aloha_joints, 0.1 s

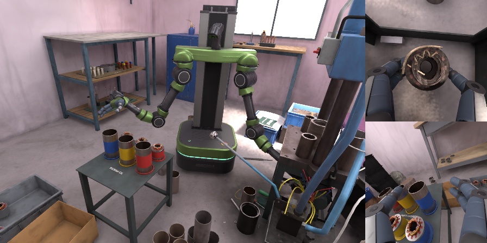R joints 68 22 110 101 -95 62, 480 -598 607, 99 -9 -14, -13 -94 -31, 95, tips 0 -56 146, 12 56 147, -12 56 147. L joints 44 18 54 -50 -51 -145, 343 659 74, -46 20 -87, 41 91 -1, 61, tips 0 41 145, 12 -38 146, -12 -37 147. Torso joints 10. Base. Camera 1541 -83 1119, -89 -7 -45, -10 99 4
[0.775, 0.320, 0.948, -0.864, -0.882, -2.525, 0.49, 0.000, 0.041, 0.145, 0.012, -0.038, 0.146, -0.012, -0.037, 0.147, 1.192, 0.384, 1.911, 1.766, -1.651, 1.078, 0.75, 0.000, -0.056, 0.146, 0.012, 0.056, 0.147, -0.012, 0.056, 0.147, 0.010, 0.000, 0.000, 0.000]

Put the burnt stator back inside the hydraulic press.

[0.774, 0.353, 0.844, -0.918, -0.833, -2.447, 0.37, 0.000, 0.004, 0.134, 0.012, -0.008, 0.139, -0.012, -0.007, 0.139, 1.193, 0.384, 1.910, 1.766, -1.652, 1.078, 0.76, 0.000, -0.057, 0.146, 0.012, 0.056, 0.147, -0.012, 0.056, 0.147, 0.010, 0.000, 0.000, 0.000]
